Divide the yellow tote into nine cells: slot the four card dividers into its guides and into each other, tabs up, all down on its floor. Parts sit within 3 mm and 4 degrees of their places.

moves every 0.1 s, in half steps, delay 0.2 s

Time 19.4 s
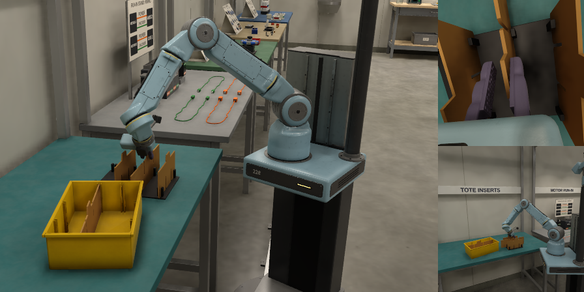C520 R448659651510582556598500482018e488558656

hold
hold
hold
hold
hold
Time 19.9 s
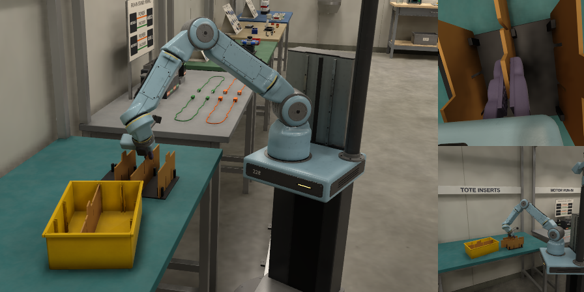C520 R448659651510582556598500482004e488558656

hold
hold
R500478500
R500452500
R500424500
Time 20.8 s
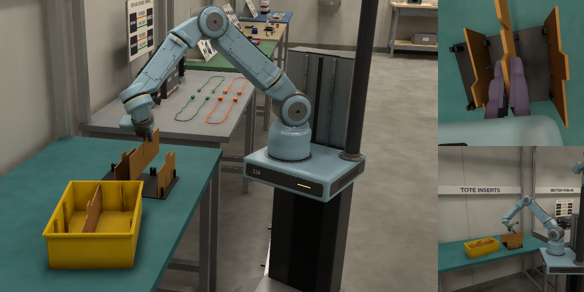C520 R448640651510582556599500483003e495549658

R503442476498454514500
R504466469498446517500
R504480469501446517500
R503484467501444517500
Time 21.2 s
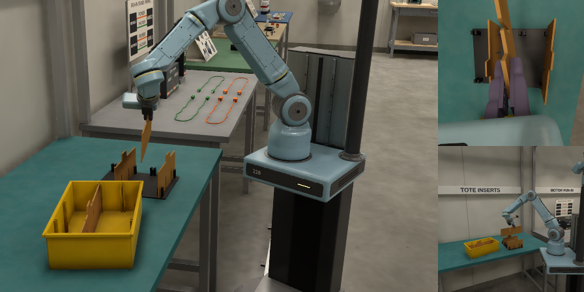C520 R448624647489583555599508509003e507538660

R504484466501444517500
R505484467504446517500
R504484466505446518500e539480511
R504484463507444517500
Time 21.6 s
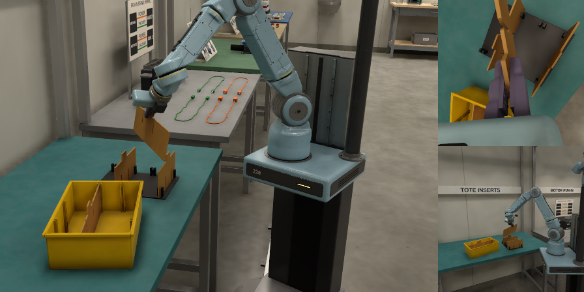C520 R449620640457579545585519549003e518531660

R504484463508444515500
R504484457508444515500
R504484457508446515500
R504486457511446515500
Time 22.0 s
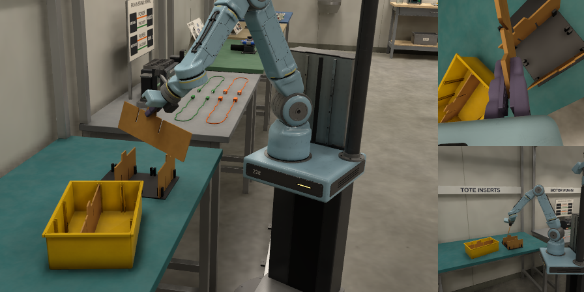C520 R450616631432570525554524580003e527527662

R503486455512444514500
R503488449512444511500
R502488448512446511500
R499490445513444509500
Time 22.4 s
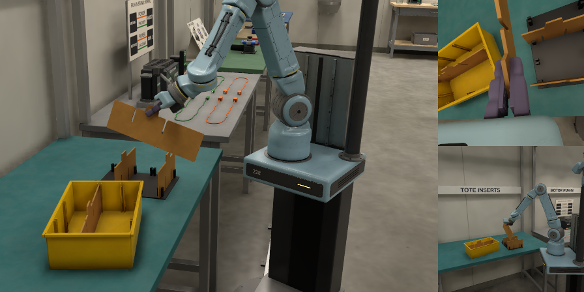C520 R451613621421561499514520597003e532524663

R498494442516444506500
R497498438517444505500
R494500435516446503500
R488504433517446499500e457516509
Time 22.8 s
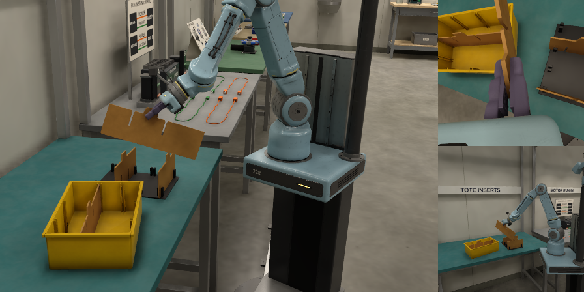C520 R451612609423558472471508595003e532524664

R488510430518444498500e444522511
R486514426517444496500e441528500
R483514423517446493500e448530477
R479518416517446493500e455534451
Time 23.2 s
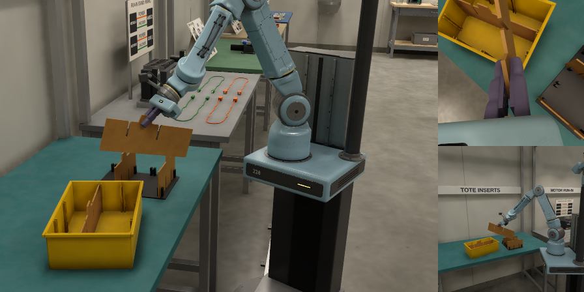C520 R449614594440564451434497575003e523528665

R478522410515444492500
R477526409515446492500
R474528409514448491500e448564421
R476530411514452491500e445572421
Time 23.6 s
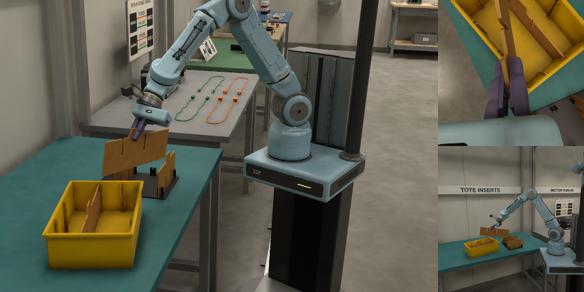C520 R445618575467573440409493541003e512535656

R479530416511458491500
R479530430508466494500
R483530441505472494500
R489522458504482496500e478558459
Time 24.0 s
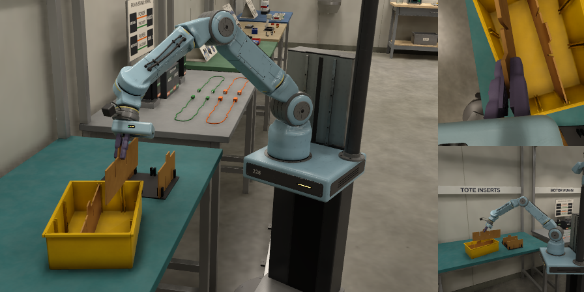C520 R440625556494580441400497507003e501551639

R493514475501490499500e490536467
R496506486500494500500
hold
hold
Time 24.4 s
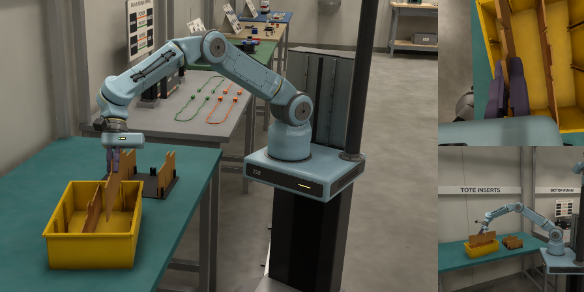C520 R438629548503582443400500494003e495564630

hold
R501514501
R501530501501498501500
R500534500
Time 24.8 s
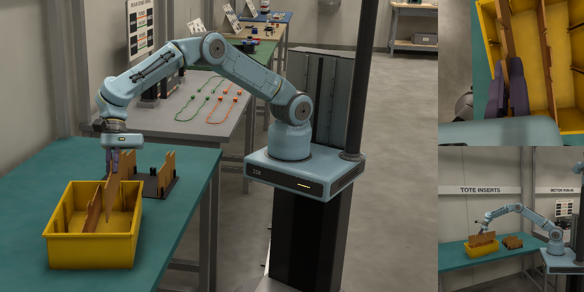C520 R438630548503582443400500494003e494565629

R500530500
R500530500
R500534500
R500546500
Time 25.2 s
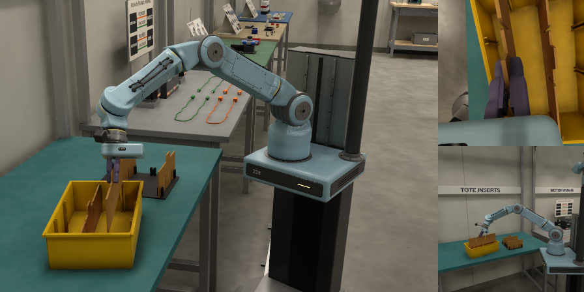C520 R438637548503582443400499493003e493567629

R500558500
R499562501
R499560501
R500548500
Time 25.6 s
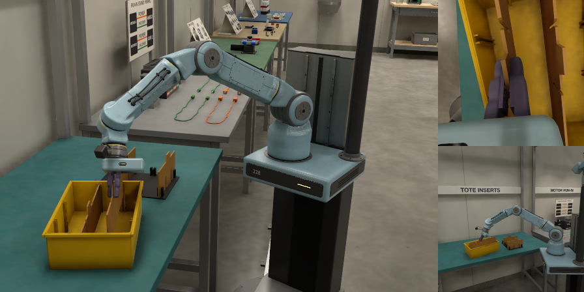C520 R438648548503582443400499493003e491571627

R500538500
R500526500
R500520500
R501510501
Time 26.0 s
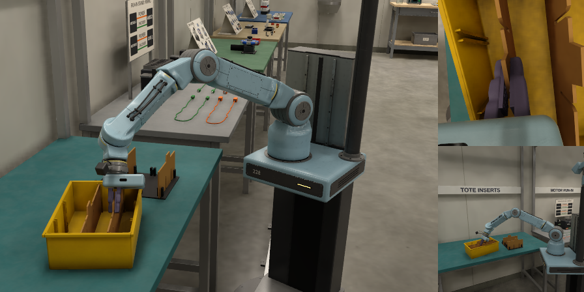C520 R438658548503582443400499493003e489577626

hold
hold
R500500500500500500500
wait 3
R500500500500500500510
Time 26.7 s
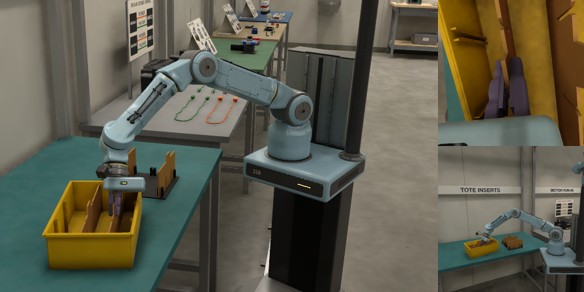C520 R438659548503582443400499493003e488578626

hold
hold
hold
R500498500500500500529
R497484500
